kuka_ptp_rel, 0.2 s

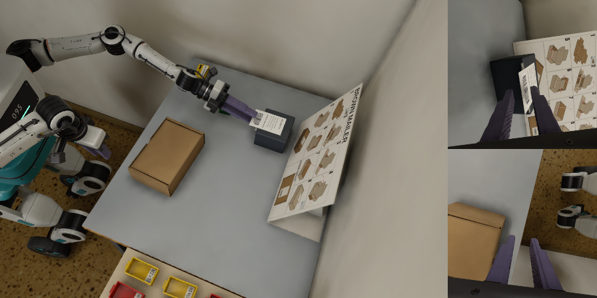R joints 139 28 -113 90 137 -83 154, 436 -82 172, 3 20 -98, -99 16 0, 27. L joints 95 25 -108 51 54 -14 142, 856 200 76, 93 -21 -31, 30 -7 95, 30. Torso joints 208. Base. Camera 847 -522 1010, -6 52 -85, 99 16 3

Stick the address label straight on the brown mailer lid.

L: PTP_REL {A1 0.20, A2 -0.65, A3 -0.80, A4 -1.09, A5 2.03, A6 0.55, A7 -1.30}
